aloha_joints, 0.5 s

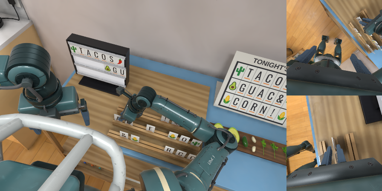R joints 52 58 -53 117 78 -75 -8, 447 -184 101, 23 39 -89, 85 -52 -1, 16. L joints 131 15 -83 100 -48 98 -89, 289 -7 380, 0 0 -100, 0 -100 0, 110. Torso joints 418. Base. Camera 15 -125 832, 57 -19 -80, -24 -97 7
[2.283, 0.258, -1.454, 1.753, -0.833, 1.704, -1.551, 1.00, 0.900, 1.005, -0.917, 2.038, 1.359, -1.309, -0.135, 0.15, 0.418, 0.000, 0.000, 0.000]

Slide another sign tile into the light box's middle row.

[2.283, 0.257, -1.454, 1.752, -0.833, 1.704, -1.551, 1.00, 0.903, 1.002, -0.920, 2.039, 1.351, -1.314, -0.131, 0.00, 0.418, 0.000, 0.000, 0.000]
